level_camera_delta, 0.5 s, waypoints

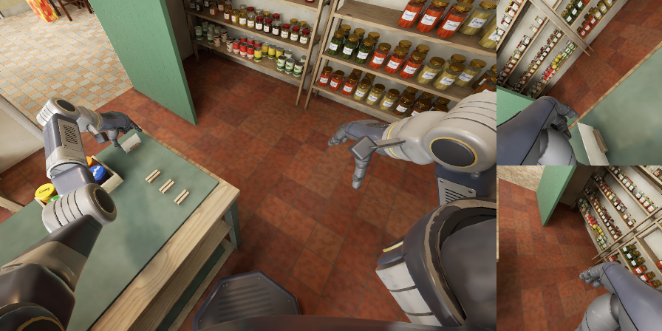R 215 379 269, 0 100 0, -18 0 98, 96, tips 15 -12 123, 21 106 124, 4 106 125, -13 107 122, -28 104 102. L -444 581 516, -14 98 10, -57 0 -82, 53, tips 15 -3 125, 15 -99 126, 6 -43 74, -10 -40 66, -21 -39 60. Base. Camera 1428, 0 83 56, 100 0 0

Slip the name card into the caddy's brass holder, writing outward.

L500500500500500500495t500494500i500497499m500500500r500500500l500500500 B500500500
